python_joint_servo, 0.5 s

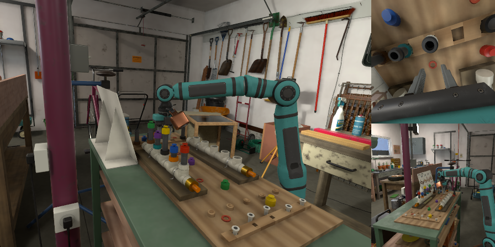R joints 36 8 90 0 82 -119, 617 -397 60, 0 0 -100, -99 11 0, 39. Camera 1126 525 376, -55 -80 -22, -83 55 6
arm.servo_j([0.620, 0.145, 1.571, 0.002, 1.423, -2.082])
arm.gripper.move(0.039)

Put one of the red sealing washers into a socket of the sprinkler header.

arm.servo_j([0.616, 0.147, 1.594, 0.001, 1.398, -2.077])
